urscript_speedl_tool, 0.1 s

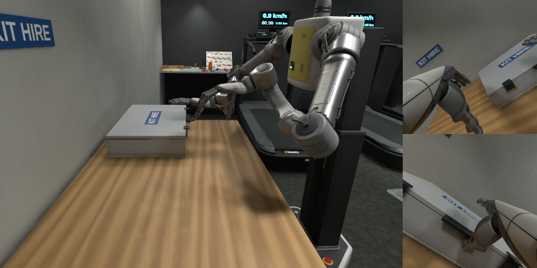R -73 388 1312, -58 81 -3, -81 -58 -4, 104, tips 15 27 135, 29 155 104, 5 166 110, -19 156 105. L 58 267 1004, -41 91 -2, 91 41 5, 104, tips 9 10 133, 24 -110 136, 6 -113 136, -12 -113 132. Base. Camera 479, 1 34 94, 100 -2 0

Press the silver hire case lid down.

speedl(in_tool([0.002, 0.002, -0.010, 0.00, 0.00, 0.00]), a=5) # right
rq_move(0) # right
set_thumb([0.000, 0.000, 0.000]) # right
set_index([0.000, 0.000, 0.000]) # right
set_middle([0.000, 0.000, 0.000]) # right
set_ring([0.000, 0.000, 0.000]) # right
speedl(in_tool([0.000, 0.000, 0.000, 0.00, 0.00, 0.00]), a=5) # left
rq_move(0) # left
set_thumb([0.000, 0.000, 0.000]) # left
set_index([0.000, 0.000, 0.000]) # left
set_middle([0.000, 0.000, 0.000]) # left
set_ring([0.000, 0.000, 0.000]) # left
set_base([0.000, 0.000, 0.00])
